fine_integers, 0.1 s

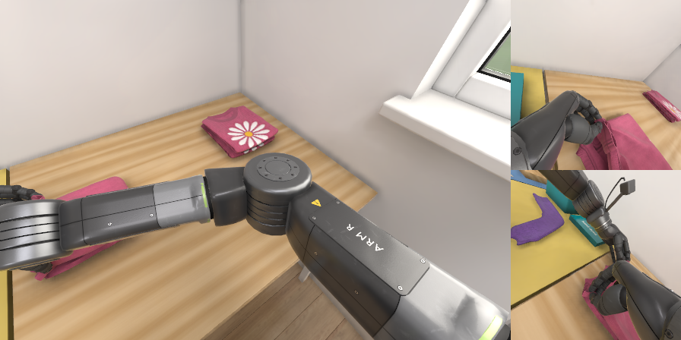R 380 332 42, -3 13 -99, 63 77 8, 0, tips 15 43 122, 22 56 125, 5 56 124, -13 52 122, -28 53 110. L 529 407 53, 19 -87 -46, -96 -26 9, 0, tips 16 -45 122, 21 -59 125, 4 -56 124, -12 -54 122, -28 -56 109. Base. Camera 163 -11 479, 67 -15 -73, -18 -98 3
37989,33209,4205,-10144,-28882,-1787,0,1541,4344,12198,2190,5593,12533,455,5568,12392,-1287,5152,12170,-2779,5314,10966,52873,40742,5284,17964,-13085,10038,0,1586,-4478,12190,2071,-5909,12479,420,-5597,12393,-1250,-5410,12184,-2790,-5635,10921,0,0,0

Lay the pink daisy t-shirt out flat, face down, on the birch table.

37953,33571,5077,-9765,-29099,-2198,0,1663,5554,11694,2046,4605,12107,387,5369,12282,-1287,5139,12169,-2770,5303,10966,52874,40754,5276,17965,-13085,10038,0,1735,-5656,11689,2027,-5012,12160,438,-5308,12262,-1251,-5404,12185,-2785,-5631,10923,15,-13,-3
